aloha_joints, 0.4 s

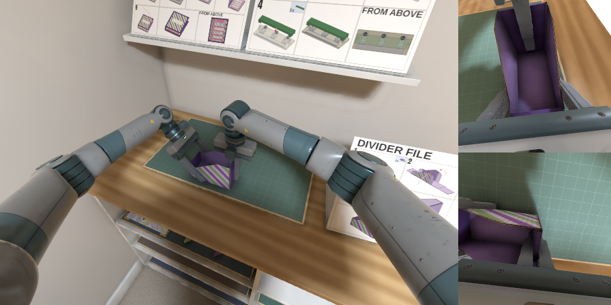R joints 70 0 -77 68 -114 94 79, 649 90 46, 0 0 -100, -24 -97 0, 7. L joints 57 35 -58 64 -77 83 -86, 676 197 28, -16 -65 -74, -97 24 0, 91. Torso joints 769. Base. Head 10 43. Camera 138 17 649, 71 13 -69, 18 -98 0
[1.001, 0.608, -1.014, 1.110, -1.338, 1.447, -1.495, 0.71, 1.221, -0.007, -1.336, 1.188, -1.987, 1.643, 1.375, 0.05, 0.769, 0.000, 0.000, 0.000, 0.180, 0.754]

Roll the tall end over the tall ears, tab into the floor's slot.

[1.002, 0.607, -1.014, 1.106, -1.338, 1.448, -1.497, 0.71, 1.210, -0.012, -1.344, 1.168, -1.995, 1.626, 1.365, 0.05, 0.768, 0.000, 0.000, 0.000, 0.179, 0.753]
